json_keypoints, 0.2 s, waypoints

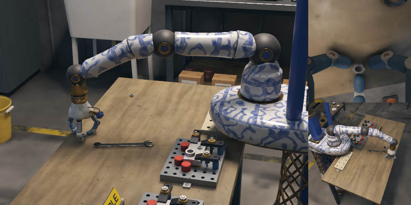R 682 167 -1, 0 -1 -100, 72 69 -1, 28, tips 0 -22 132, 19 11 132, -19 10 132. Base. Camera -44 1686 944, 25 -86 -44, -96 -27 -2
{"arm": {"points": [681.6, 168.3, 119.1, 664.7, 150.5, -0.7, 699.1, 183.3, -1.0], "thumb": [0.0, -22.0, 132.4], "index": [18.6, 11.2, 132.1], "middle": [-18.9, 10.4, 132.3]}, "base": [0.0, 0.0, 0.000]}

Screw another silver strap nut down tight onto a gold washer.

{"arm": {"points": [683.8, 168.3, 117.6, 670.3, 155.4, -2.2, 695.2, 179.2, -2.6], "thumb": [0.0, -15.6, 133.2], "index": [12.8, 7.6, 132.8], "middle": [-12.1, 6.9, 133.1]}, "base": [-0.1, 0.0, 0.000]}
